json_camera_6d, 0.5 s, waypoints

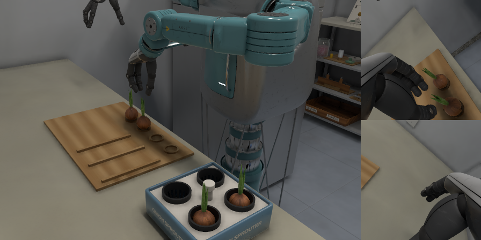R -262 -341 1200, -1 90 45, -91 18 -38, 96, tips 15 -12 123, 21 106 124, 4 106 125. L -105 -89 968, -1 90 44, 68 33 -65, 27, tips 15 -26 124, 21 -68 125, 4 -68 125. Base. Camera 1345, 1 -90 -44
{"right": {"position": [-0.262, -0.341, 1.200], "rotation": [0.416, 0.408, -0.812, -0.909, 0.178, -0.377], "gripper": 0.096, "thumb": [0.015, -0.012, 0.123], "index": [0.021, 0.106, 0.124], "middle": [0.004, 0.106, 0.125]}, "left": {"position": [-0.105, -0.089, 0.968], "rotation": [0.732, -0.294, 0.615, 0.682, 0.327, -0.655], "gripper": 0.027, "thumb": [0.015, -0.026, 0.124], "index": [0.021, -0.068, 0.125], "middle": [0.004, -0.068, 0.125]}, "base": [0.000, 0.000, 0.000]}

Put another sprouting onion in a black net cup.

{"right": {"position": [-0.262, -0.341, 1.200], "rotation": [0.416, 0.408, -0.813, -0.909, 0.178, -0.376], "gripper": 0.096, "thumb": [0.015, -0.012, 0.123], "index": [0.021, 0.106, 0.124], "middle": [0.004, 0.106, 0.125]}, "left": {"position": [-0.109, -0.084, 0.984], "rotation": [0.731, -0.294, 0.616, 0.682, 0.330, -0.652], "gripper": 0.027, "thumb": [0.015, -0.026, 0.124], "index": [0.021, -0.068, 0.125], "middle": [0.004, -0.068, 0.125]}, "base": [0.000, 0.000, 0.000]}
